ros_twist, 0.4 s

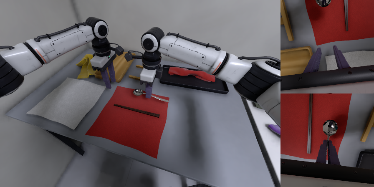R 514 -41 54, 0 0 -100, 95 -31 0, 6. L 587 152 63, 0 0 -100, -96 30 0, 42. Base. Head 0 48. Camera 149 0 468, 67 0 -74, 0 -100 0

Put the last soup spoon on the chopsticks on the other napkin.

right_twist: {linear: {x: -0.064, y: 0.125, z: -0.014}, angular: {x: 0.00, y: 0.00, z: 0.00}}
right_gripper: {position: 0.005}
left_twist: {linear: {x: 0.000, y: 0.000, z: 0.000}, angular: {x: 0.00, y: 0.00, z: 0.00}}
left_gripper: {position: 0.042}
cmd_vel: {linear: {x: 0.000, y: 0.000}, angular: {z: 0.000}}
head: {pan: 0.00, tilt: 0.00}
